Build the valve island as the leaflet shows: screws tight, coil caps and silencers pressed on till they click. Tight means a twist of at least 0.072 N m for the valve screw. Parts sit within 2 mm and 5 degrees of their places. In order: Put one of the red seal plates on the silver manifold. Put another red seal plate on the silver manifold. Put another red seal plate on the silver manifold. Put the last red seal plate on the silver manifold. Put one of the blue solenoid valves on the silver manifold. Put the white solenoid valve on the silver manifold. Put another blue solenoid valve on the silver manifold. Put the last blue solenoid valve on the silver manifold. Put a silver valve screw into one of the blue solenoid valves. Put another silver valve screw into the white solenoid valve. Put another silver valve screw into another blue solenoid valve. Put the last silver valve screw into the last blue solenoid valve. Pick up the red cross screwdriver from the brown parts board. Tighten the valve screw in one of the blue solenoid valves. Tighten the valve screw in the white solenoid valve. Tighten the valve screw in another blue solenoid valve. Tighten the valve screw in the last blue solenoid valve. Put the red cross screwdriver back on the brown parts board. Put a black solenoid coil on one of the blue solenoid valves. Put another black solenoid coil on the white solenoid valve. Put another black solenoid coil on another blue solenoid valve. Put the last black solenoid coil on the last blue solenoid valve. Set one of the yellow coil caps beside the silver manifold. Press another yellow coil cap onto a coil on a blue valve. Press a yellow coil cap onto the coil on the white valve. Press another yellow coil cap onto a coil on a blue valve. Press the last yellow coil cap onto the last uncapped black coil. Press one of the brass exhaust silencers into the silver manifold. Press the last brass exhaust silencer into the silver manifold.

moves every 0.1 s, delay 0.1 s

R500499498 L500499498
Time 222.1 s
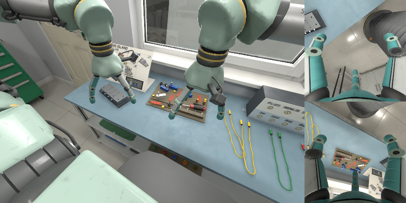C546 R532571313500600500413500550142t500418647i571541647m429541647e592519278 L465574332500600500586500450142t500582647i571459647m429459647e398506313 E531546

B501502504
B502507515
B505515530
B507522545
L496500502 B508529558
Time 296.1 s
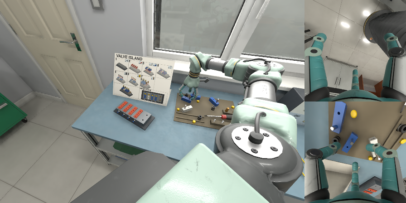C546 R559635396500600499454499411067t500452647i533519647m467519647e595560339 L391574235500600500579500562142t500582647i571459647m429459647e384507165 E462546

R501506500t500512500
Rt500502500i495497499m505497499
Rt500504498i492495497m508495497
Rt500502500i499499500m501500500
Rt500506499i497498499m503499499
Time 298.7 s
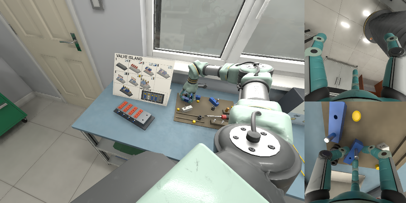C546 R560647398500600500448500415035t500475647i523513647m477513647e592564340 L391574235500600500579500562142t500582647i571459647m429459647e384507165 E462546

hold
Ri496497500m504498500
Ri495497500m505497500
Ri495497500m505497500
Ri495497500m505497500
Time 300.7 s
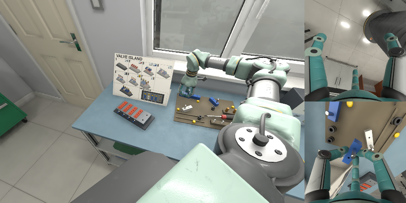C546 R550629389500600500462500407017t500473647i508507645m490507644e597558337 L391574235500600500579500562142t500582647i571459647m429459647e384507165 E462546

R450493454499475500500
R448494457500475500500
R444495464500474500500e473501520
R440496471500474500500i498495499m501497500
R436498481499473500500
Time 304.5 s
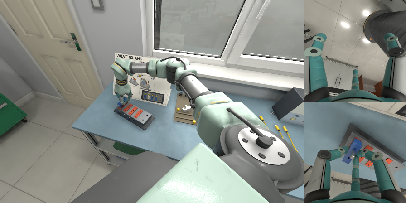C546 R455636381490600501584509447016t500473647i508507645m491507644e526566356 L391574235500600500579500562142t500582647i571459647m429459647e384507165 E462546

R501498499
hold
Ri499495499
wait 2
R501498499500501501500i497496498
R500499499
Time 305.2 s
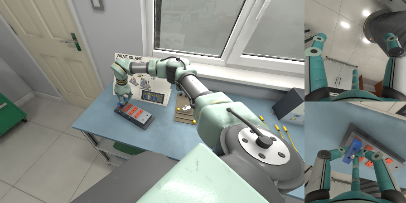C546 R455636381490600501584509447017t500473647i508507645m491507644e526566356 L391574235500600500579500562142t500582647i571459647m429459647e384507165 E462546

R501499499
hold
R501500499
R501503499
R501505499
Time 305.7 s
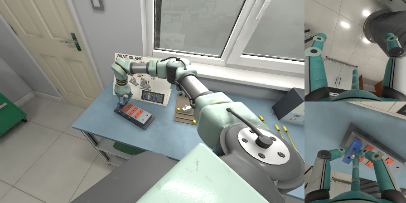C546 R454636380490599501584509446017t500473647i508507645m491507644e526566356 L391574235500600500579500562142t500582647i571459647m429459647e384507165 E462546

R501505499
hold
hold
hold
R501499499t500505498i498497498m501498499
Rt500502500i499499500m500499500
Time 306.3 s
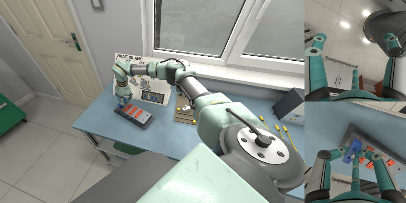C546 R454638380490599501584509446017t500473647i508507645m491507644e526567355 L391574235500600500579500562142t500582647i571459647m429459647e384507165 E462546

Rt500499500i501500500m499500500
R501498500t500498500i502501500m498501500
Rt500497500i504502500m497502500
Rt500496499i505502500m496502500
Ri512505501m490505501
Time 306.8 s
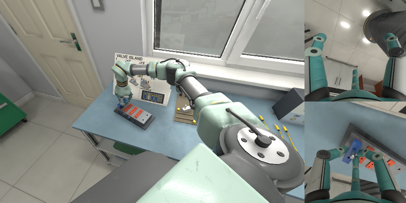C546 R454638380490599501584509446020t500471647i509508645m490508644e526567355 L391574235500600500579500562142t500582647i571459647m429459647e384507165 E462546

Rt500501500i511505501m490504502
Rt500504500i509503501m492503502
Rt500505500m495502501
R501497499
R501485499
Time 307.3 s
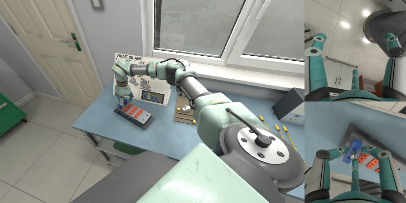C546 R454638380490599501584509446037t500471647i522513646m478513646e526567355 L391574235500600500579500562142t500582647i571459647m429459647e384507165 E462546

R502471499
R508459498500501500500
R517456496499502500500
R534466493499505499500
R550479491498508499500
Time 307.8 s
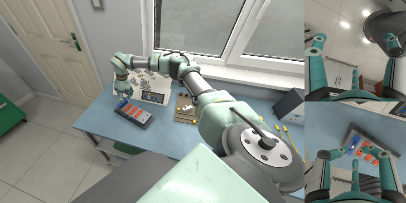C546 R457626380490599501583510445037t500473647i523513646m477514646e530560357 L391574235500600500579500562142t500582647i571459647m429459647e385507165 E462546

R562492489498511498500
R565497489498511498500
R565499488499511498500
R565500488499511498500
R565500487499511498500
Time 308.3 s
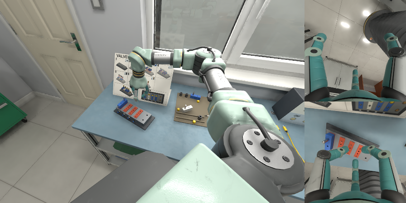C546 R482621376492600501574507433037t500473647i523513646m477514646e555557356 L391574235500600500579500562142t500582647i571459647m429459647e384507165 E462546

R565500487498510498500
R564499488498510498500
R564500489498511498500
R565501491499511498500
R565503494499511498500
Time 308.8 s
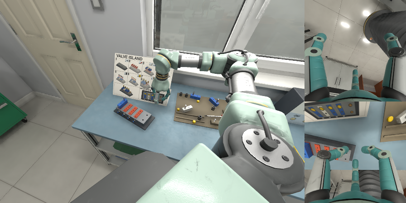C546 R511621371495600501562504422037t500473647i523513646m477514646e581556348 L391574235500600500579500562142t500582647i571459647m429459647e384507165 E462546

R565505499499511498500
R564507504499511497500
R563509510499511497500
R560512513500510498500
R552523514500509498500
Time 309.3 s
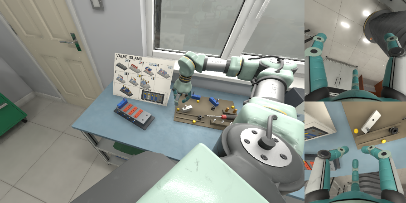C546 R541624372498600500547501412037t500473647i523513646m477514646e601556334 L391574235500600500579500562142t500582647i571459647m429459647e384507165 E462546

R542534511500507498500
R525537506
R511531502
R501518500
R499507499
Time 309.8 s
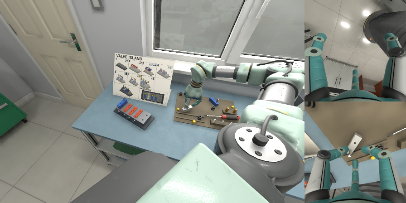C546 R557638376500600499539499408037t500473647i523513646m477514646e605557330 L391574235500600500579500562142t500582647i571459647m429459647e384507165 E462546

hold
hold
hold
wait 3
R499498499
hold
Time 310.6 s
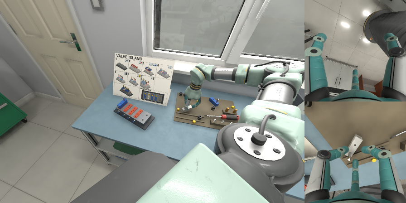C546 R557640376500600500539500408037t500473647i523513646m477514646e605557330 L391574235500600500579500562142t500582647i571459647m429459647e384507165 E462546

hold
hold
R500508499t500496500i504502500m496502500
R500516499
R500519499500501500500
R500515500
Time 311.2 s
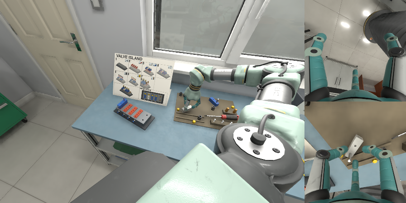C546 R557643376500600500539500408043t500470647i525514646m474515646e604558331 L391574235500600500579500562142t500582647i571459647m429459647e384507165 E462546

hold
hold
R500499498
hold
hold
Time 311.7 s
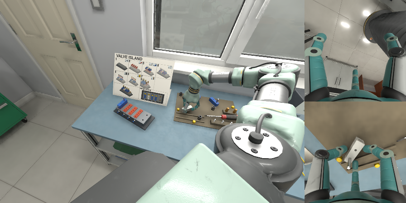C546 R557647376500600500538500408046t500469647i527515647m473516646e603559332 L391574235500600500579500562142t500582647i571459647m429459647e384507165 E462546

hold
Rt500504500i496498500m503498500
Rt500505500m504497500
Rt500505500i496498500
Rt500505500i496498500m504498500
Rt500505500i496498500m504498500
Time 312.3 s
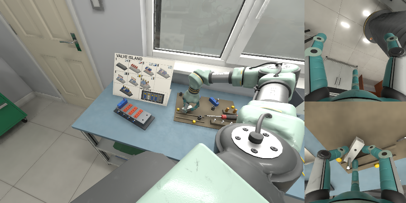C546 R557648376500600500538500408037t500474647i523513647m476514646e603559332 L391574235500600500579500562142t500582647i571459647m429459647e384507165 E462546

Rt500501500i496498500m504498500
Rt500499500i496497500m504498500
Ri500499500m504497500
Rm504497500
Rm505497500
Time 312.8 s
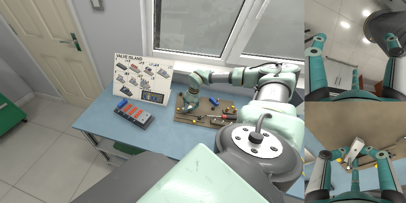C546 R557648376500600500538500408030t500475647i519511647m481511647e603559332 L391574235500600500579500562142t500582647i571459647m429459647e384507165 E462546

Rm505497500
Rm503498500
Rt500505498i495497498m504496497
Rt500508498i492496497m506495496
R500496499
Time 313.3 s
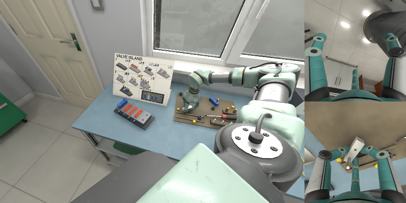C546 R557648376500600500538500408028t500474647i520511647m485510648e603559332 L391574235500600500579500562142t500582647i571459647m429459647e384507165 E462546

R498485499t500507497i496497498
R493473498501503500500t500506497i499496499m503494497
R477469495501517500500m503494498
R460473492500532500500t500506498i500496499m502494498
R446479490500542500500i497497499m504496498e475500524
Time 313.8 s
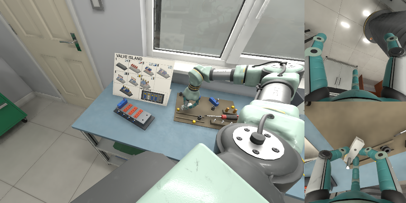C546 R554641376500600500532500405022t500475646i515510645m488509646e604558331 L391574235500600500579500562142t500582647i571459647m429459647e384507165 E462546

R440483491500546500500e468501527
R438486493500547500500
R438489495500548500500
R437491498500547501500
R437493501500547501500
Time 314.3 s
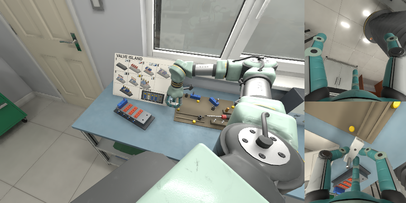C546 R528634373501600500463501407021t500475647i514510645m488510645e590559343 L391574235500600500579500562142t500582647i571459647m429459647e384507165 E462546

R437495503500547501500
R436496503500547500500
R436496503500547500500m502495498
R437496503500547500500
R437496504500548501500
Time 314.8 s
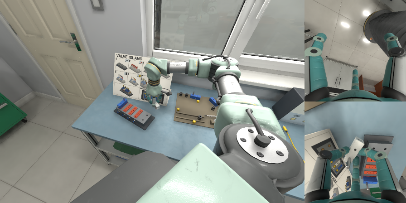C546 R499632374501600500410501456021t500475647i514510645m489509645e565564353 L391574235500600500579500562142t500582647i571459647m429459647e384507165 E462546

R437496504501548501500
R437496504501547501500
R440496503501545500500
R449499502500539500500
R462502502500530501500
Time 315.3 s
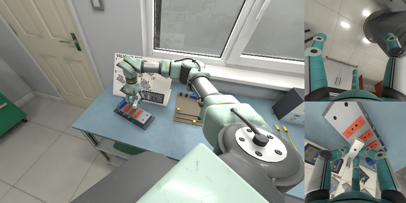C546 R470631376501600500404501528021t500475647i514509645m489509645e538568356 L391574235500600500579500562142t500582647i571459647m429459647e384507165 E462546

R479509501500518501500
R491513500
R499511499
hold
hold
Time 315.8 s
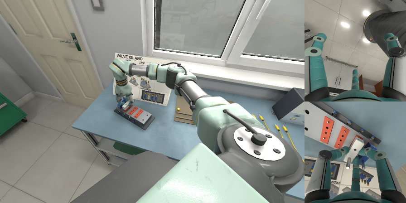C546 R459635376500600499416501554021t500475647i514509645m489509645e526573354 L391574235500600500579500562142t500582647i571459647m429459647e385507165 E462546

R501498500501500500500
hold
hold
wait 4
R502499499
hold
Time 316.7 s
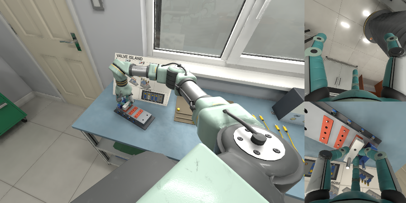C546 R459635376500600500416500554021t500475647i514509645m489509645e527573354 L391574235500600500579500562142t500582647i571459647m429459647e384507165 E462546

hold
R502498500
hold
hold
R500499499498500500500
R499500499496501499500
